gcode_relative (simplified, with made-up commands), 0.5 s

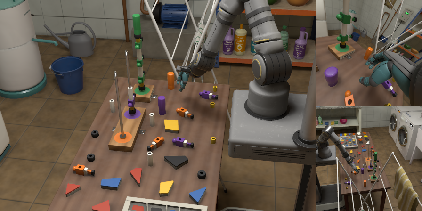R 388 -228 104, 36 8 -93, 23 -97 0, 37, tips 13 15 104, 20 64 105, 5 64 106. Base. Camera 158 1237 1069, 18 -79 -58, -98 -19 -4

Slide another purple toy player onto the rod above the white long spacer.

G91 G1 X-78.7 Y-53.7 Z-36.5 A0.3 B0.2 C-18.8 S37.0
